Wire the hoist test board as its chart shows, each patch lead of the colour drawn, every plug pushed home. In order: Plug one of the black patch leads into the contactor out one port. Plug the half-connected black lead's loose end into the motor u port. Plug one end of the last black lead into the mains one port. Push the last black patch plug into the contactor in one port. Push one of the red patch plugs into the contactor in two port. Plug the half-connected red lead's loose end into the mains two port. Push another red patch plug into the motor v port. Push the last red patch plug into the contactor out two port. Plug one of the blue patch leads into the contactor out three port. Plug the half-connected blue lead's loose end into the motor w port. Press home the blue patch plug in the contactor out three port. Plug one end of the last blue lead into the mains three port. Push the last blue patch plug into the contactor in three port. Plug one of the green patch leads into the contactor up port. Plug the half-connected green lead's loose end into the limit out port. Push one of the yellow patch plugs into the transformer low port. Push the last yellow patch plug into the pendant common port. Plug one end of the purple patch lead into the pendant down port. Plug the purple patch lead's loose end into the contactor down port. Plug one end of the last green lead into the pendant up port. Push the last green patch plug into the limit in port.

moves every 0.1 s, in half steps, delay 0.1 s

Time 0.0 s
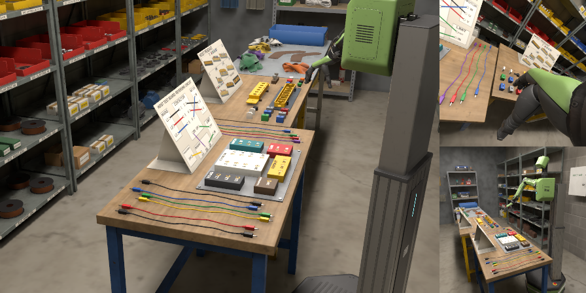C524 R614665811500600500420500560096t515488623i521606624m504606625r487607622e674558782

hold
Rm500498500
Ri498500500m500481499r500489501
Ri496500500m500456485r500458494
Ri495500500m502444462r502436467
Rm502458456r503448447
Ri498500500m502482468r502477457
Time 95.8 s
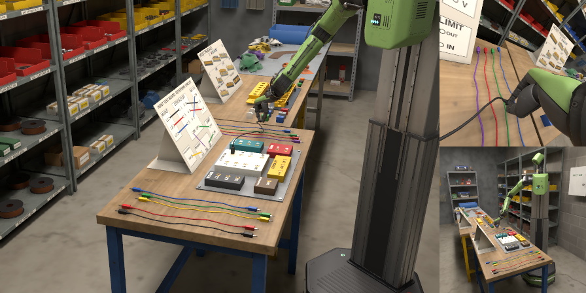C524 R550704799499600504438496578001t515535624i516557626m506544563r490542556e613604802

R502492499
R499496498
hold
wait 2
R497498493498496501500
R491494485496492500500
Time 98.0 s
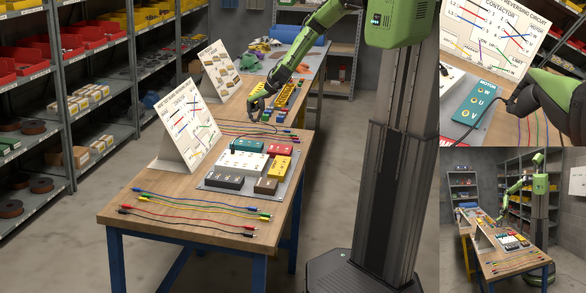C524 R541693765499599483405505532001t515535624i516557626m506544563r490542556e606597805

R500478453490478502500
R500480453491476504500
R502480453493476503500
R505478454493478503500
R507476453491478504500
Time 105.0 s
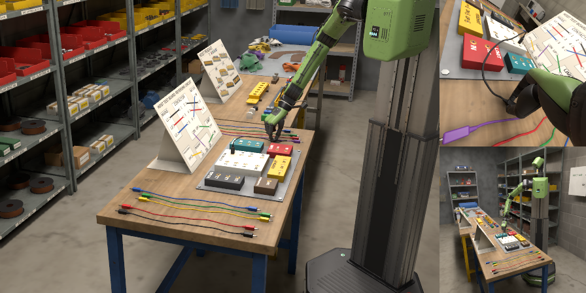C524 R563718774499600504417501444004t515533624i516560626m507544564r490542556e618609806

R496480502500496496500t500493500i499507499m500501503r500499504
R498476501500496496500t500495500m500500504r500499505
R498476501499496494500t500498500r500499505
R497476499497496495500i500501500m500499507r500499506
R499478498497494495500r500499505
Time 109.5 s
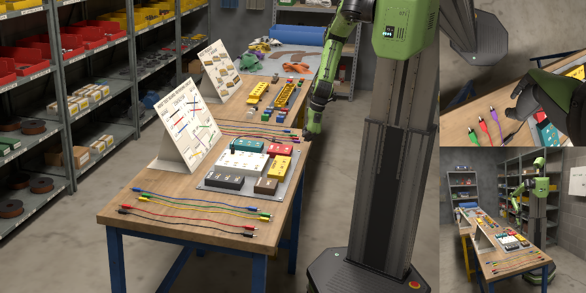C524 R594708756459574554513563423013t515527624i515566625m507543574r490540566e623608799

B493500538
B496500522
hold
R500500502
hold
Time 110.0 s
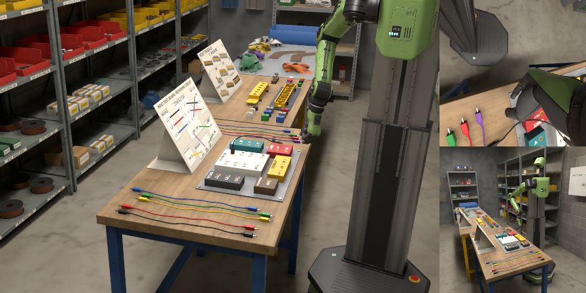C524 R592708751455574550520563425013t515527624i515566625m507543574r490540566e618608797

hold
hold
hold
R500496500 B500500500
R500484500e500484500
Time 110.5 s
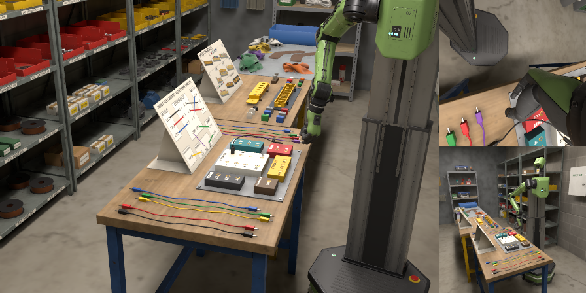C524 R592708751455574550520563425013t515527624i515566625m507543574r490540566e618607797

R500468500e502468500
R502458500e502458500
R502460498e502460500
R500470500e502470498
R500486500
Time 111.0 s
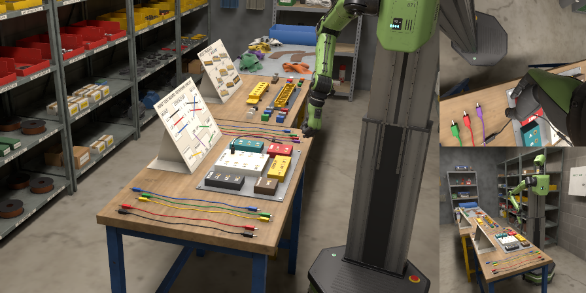C524 R592699751455574550520563425013t515527624i515566625m507543574r490540566e618598797

hold
hold
hold
hold
R500500500504496500500
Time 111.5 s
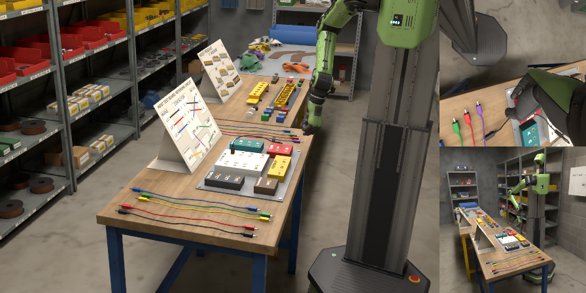C524 R592698751455574550520563425013t515527624i515566625m507543574r490540566e618598797

R500500500508490500500
R502500500514486500500
R502500500516484500500
R502502500518480498500
R502502500520478498500
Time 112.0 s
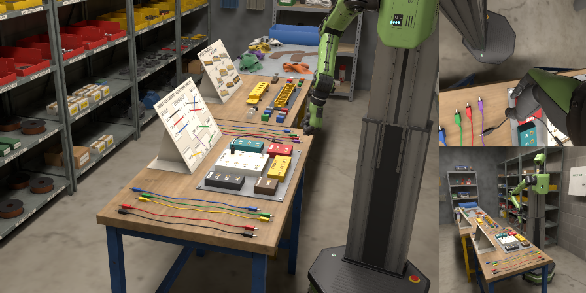C524 R592698752448568552530571436013t515527624i515566625m507543574r490540566e621602795

R502502500522480496500
R502502500522480494500t501501500
R502504500522480494500
R500504500522482492500
R500504500522482492500t500505499i500496499m500500499r500500499
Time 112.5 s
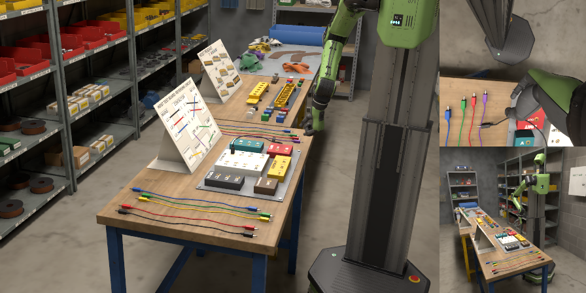C524 R592699752442561554544580458012t515528624i515566625m507543574r490540566e625609790

R500502500522482490500t499500500i500499500m499500500r501500500
R500502500522484490500t500503499i500497499m500500499
R498504500522484488500t500498501i500501501m500500501r500500501
R496502500522482488500t500503500i500498500m500500499r499500500
R494502502520482488500t500499501i500501501m500500501
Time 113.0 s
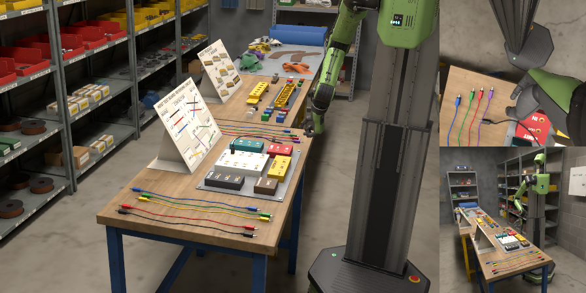C524 R591699752439556556557580482009t515530624i515565625m506543574r490540566e627616784

R492500504520482488500t500499500
R490500506520480486500t500498500
R486500504520478486500i499500500
R484498506520478484500
R482496506520478484500i500499500
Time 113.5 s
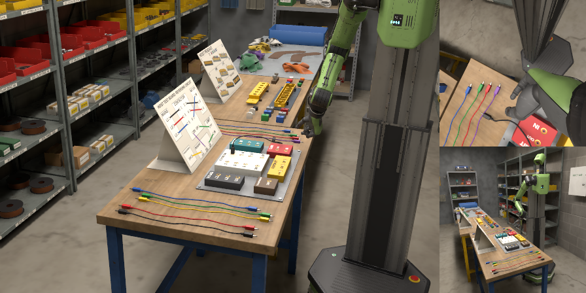C524 R588699753436554554568573507010t515529624i515565626m506543575r490540566e625621779

R482496508518480484500t500501500
R482498508518480484500
R480496510518478482500i500498500
R478494510520478482500i500499500
R476494510520478482500i500498500
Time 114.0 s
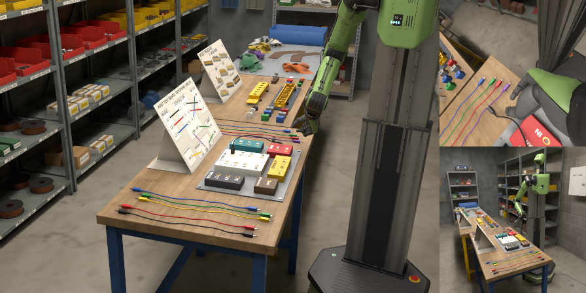C524 R583698756434556550575558533008t515530624i515563626m506543575r490540566e621623776

R476496510518480480500i500500499
R476498510518480480500t500501500
R476500512520482480500
R474502512520484480500
R472506512520488478500i500500501
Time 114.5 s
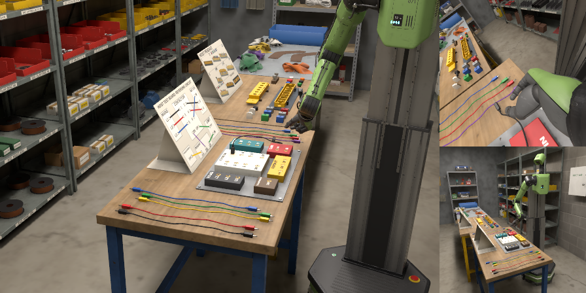C524 R577698758437560549576536554007t515531624i516563625m506543575r490540566e616625772

R472510510520490478500
R474516512520494478500
R476520512520498478500
R478524512520504480500
R482528510518508482500
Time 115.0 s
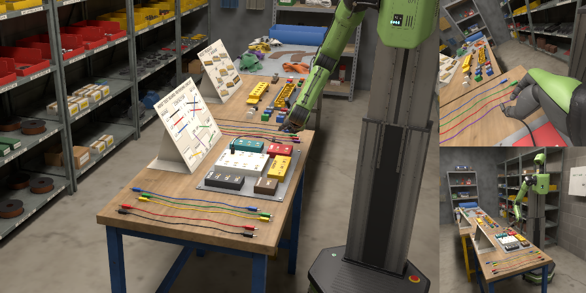C524 R570703762447562558578510561007t515531624i516563626m506543575r490540566e610630762

R488528508516510486500
R494524504512510490500
R498518502508508492500
R502512500506506496500
R502506500
